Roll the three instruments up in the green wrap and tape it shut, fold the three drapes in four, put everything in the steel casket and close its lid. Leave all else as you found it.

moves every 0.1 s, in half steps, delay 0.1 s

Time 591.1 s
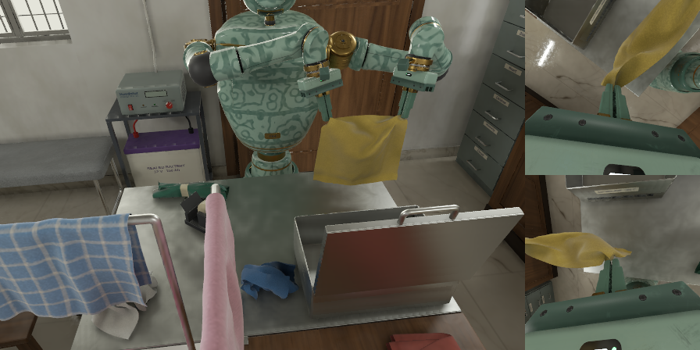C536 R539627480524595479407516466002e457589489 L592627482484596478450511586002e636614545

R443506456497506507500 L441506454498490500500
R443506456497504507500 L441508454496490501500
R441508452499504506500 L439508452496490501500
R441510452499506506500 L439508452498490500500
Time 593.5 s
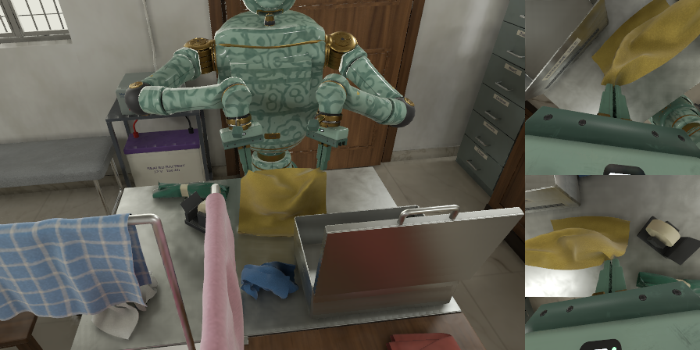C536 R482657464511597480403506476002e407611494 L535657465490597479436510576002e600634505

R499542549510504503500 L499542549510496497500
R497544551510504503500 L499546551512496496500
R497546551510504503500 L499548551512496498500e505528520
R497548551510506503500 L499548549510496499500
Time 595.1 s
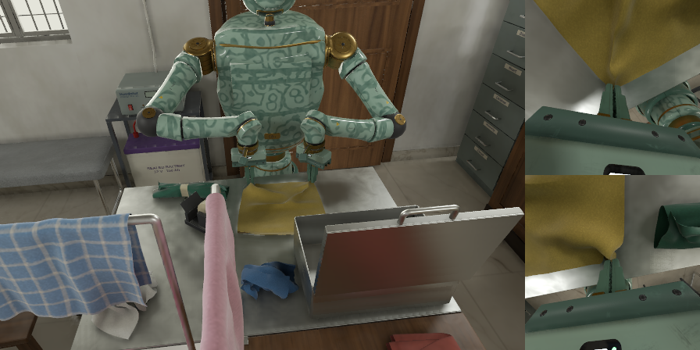C536 R481695500500600500400500491002e409632498 L534695501500600500426500568002e603654522

R500500502500502500500
hold
hold
R500498500500500500510
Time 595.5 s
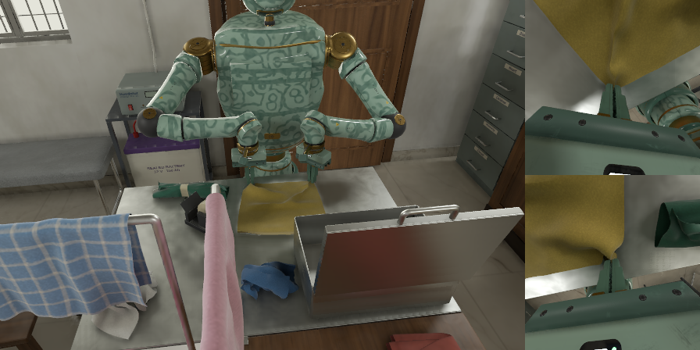C536 R481695500500600500400500492002e410632498 L535695501500600500426500567002e603654522

R500500500500500500507
hold
hold
R500500500500500500510
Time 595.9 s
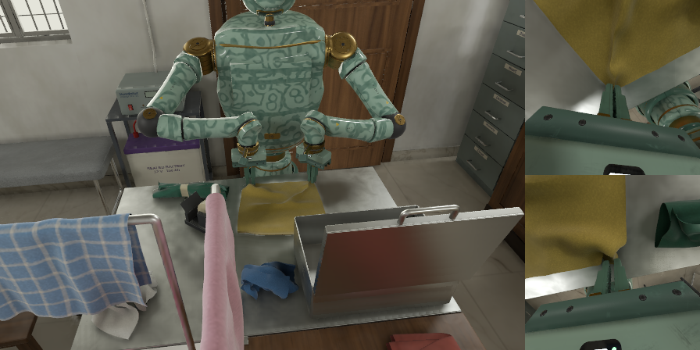C536 R481695500500600500400500492008e410632498 L535695501500600500426500567002e603654522

hold
hold
hold
R500500502500500500508
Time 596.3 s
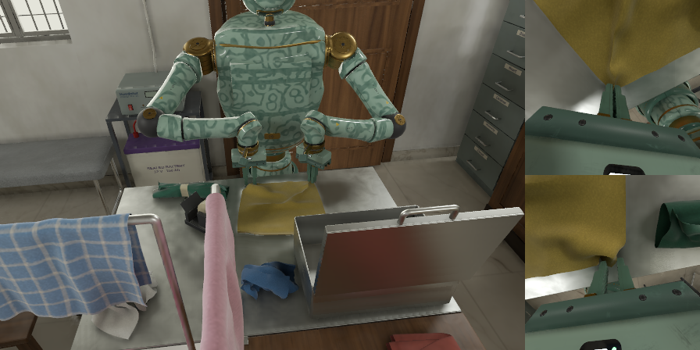C536 R481695500500600500400500492018e410632498 L535695501500600500426500567002e603654522

hold
R500498500
R500482498
R499466496
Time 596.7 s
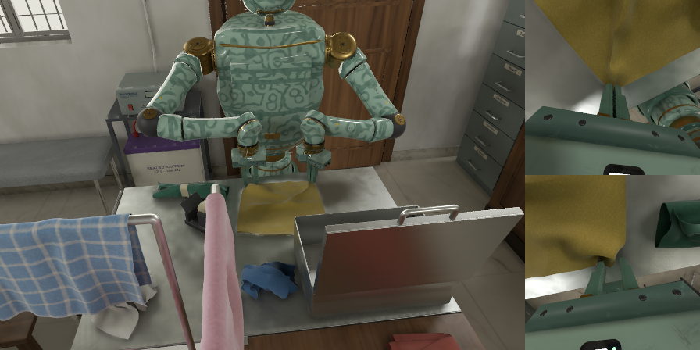C536 R481695500500600500400500492026e410632498 L535695501500600500426500567002e603654522

R500458498
R501458492500500500497
R515468465
R530480439500502502497e530490484
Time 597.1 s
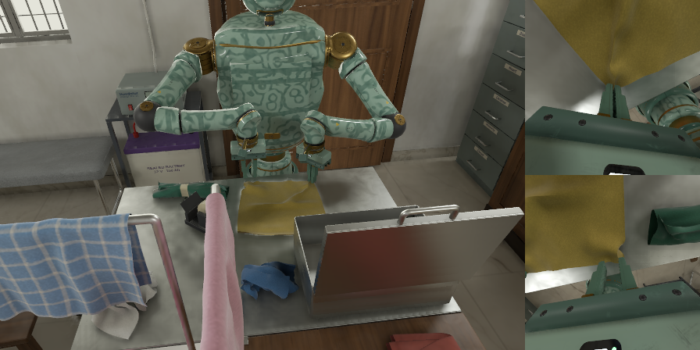C536 R481687499500600500400500492023e409626496 L535695501500600500426500567002e603654522

R536484426
R535484424500502500497
R535482424
R535482424498504498497
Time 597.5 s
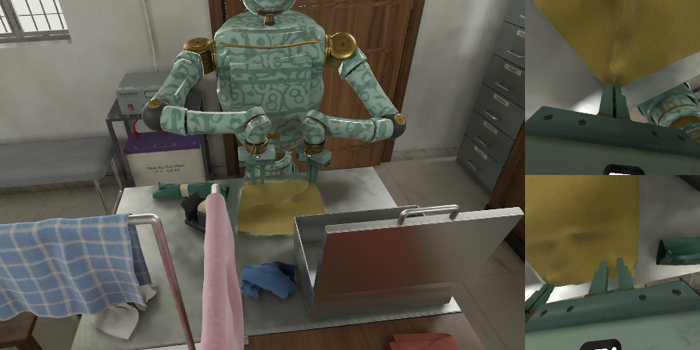C536 R489683482499600501400499494017e417624492 L535695501500600500426500567002e603654522

R535484424
R535484424498502500497
R535482424500502500500
R534484428500502498497
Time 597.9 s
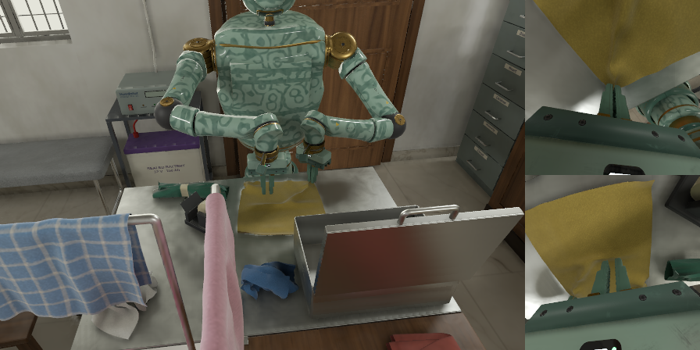C536 R497679465499600501400499496011e428621489 L535695501500600500426500567002e603654522

R520490457498502498500
R506496485496502501497
hold
hold
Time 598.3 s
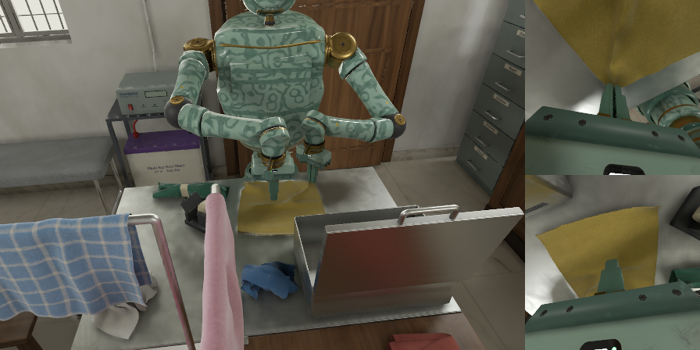C536 R500678457500600500400500498000e435620487 L535695501500600500426500567002e603654522

R487504524500486500507e477514505
R472508546500474500509
R465510554500470500500
R466510556500470500504
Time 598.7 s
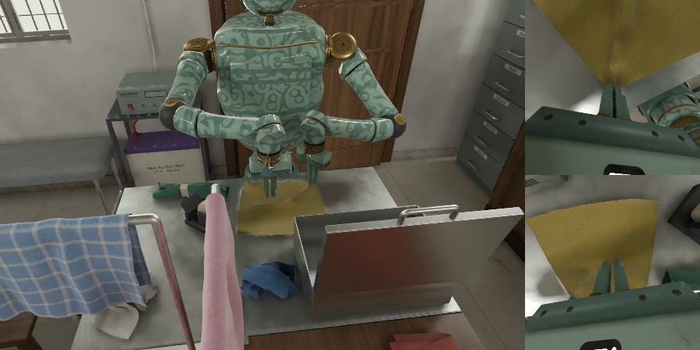C536 R498679462500600500401500488008e431622488 L535695501500600500426500567002e603654522

R468510555500470500500
R468510555502470500504
R468510555502470500500
R468510555500472500504
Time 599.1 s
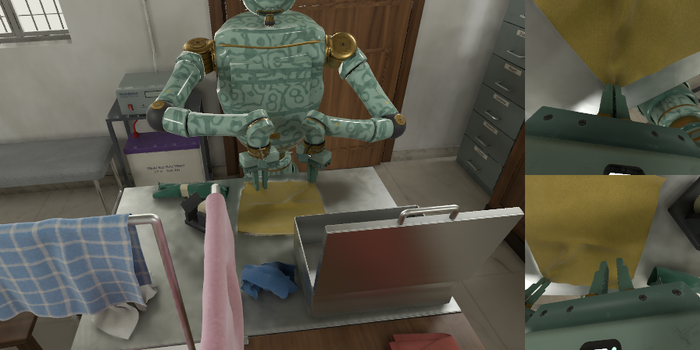C536 R491681474500600499406500466016e421624491 L535695501500600500426500567002e603654522

R468510555500472502500
R468510555502470502504
R468510555502470500500e463518522
R466510556500470500504e463518524
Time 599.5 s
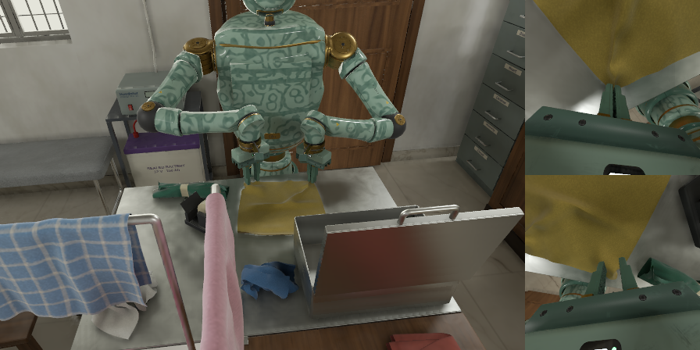C536 R484683485500600499416500446024e412626495 L535695501500600500426500567002e603654522

R465508554500470500500e467514523
R471508551502472502500
R482506531502484502500
R494502511
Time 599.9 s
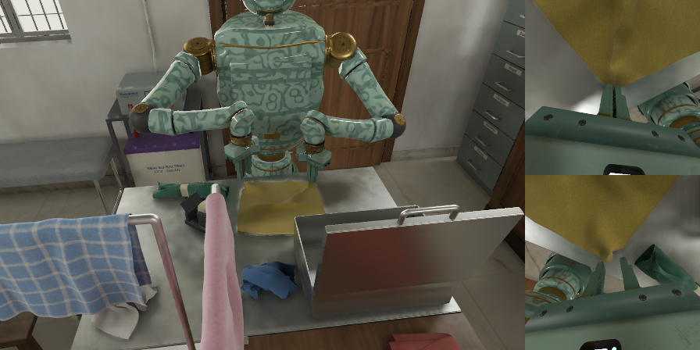C536 R477685497501600500430500429028e404630500 L535695501500600500426500567002e603654522

R500500502500500500500
hold
hold
R505512503
R511526505500500500503
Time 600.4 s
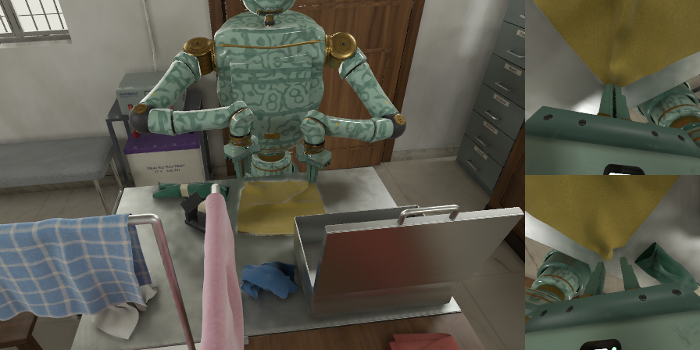C536 R476685498501600500431500427028e404630500 L535695501500600500426500567002e603654522

R515532506
R515530506
R508524503
R502520502500500502500
